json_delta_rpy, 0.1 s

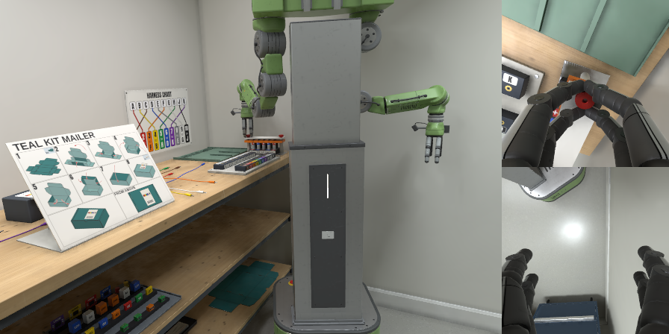R 40 -479 37, 0 0 -100, 89 -46 0, 126, tips 18 -74 147, 18 74 147, -18 74 147, -18 -74 147. L 480 334 111, 0 0 -100, 100 -2 0, 0, tips 19 4 146, 18 -7 148, -18 -6 147, -18 5 147. Base. Camera -1508 200 370, 97 6 -22, 5 -100 -5

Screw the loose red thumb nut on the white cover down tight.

{"left": {"rotation": {"roll": 0.0, "pitch": 0.0, "yaw": -5.8}, "thumb": {"thumb_x": 0.0, "thumb_y": 8.1, "thumb_z": 2.0}, "index": {"index_x": 0.0, "index_y": -9.0, "index_z": 2.0}, "middle": {"middle_x": 0.0, "middle_y": -7.9, "middle_z": 2.0}, "ring": {"ring_x": 0.0, "ring_y": 9.2, "ring_z": 2.0}}}
